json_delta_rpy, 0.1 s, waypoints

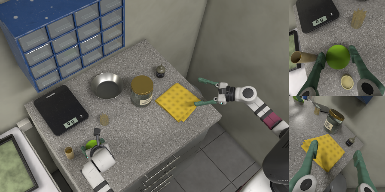R 527 -237 104, 76 56 -33, 64 -73 24, 100. L 608 265 45, 63 -12 -77, -19 -98 0, 67. Camera 104 470 1268, 40 -36 -84, -61 -79 5

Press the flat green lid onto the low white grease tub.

{"right": {"position": {"x": 0.0, "y": 0.2, "z": -0.8}}, "left": {"position": {"x": 0.3, "y": -0.1, "z": -0.8}, "rotation": {"roll": 0.4, "pitch": -0.3, "yaw": -0.5}, "grip": 0.58}}
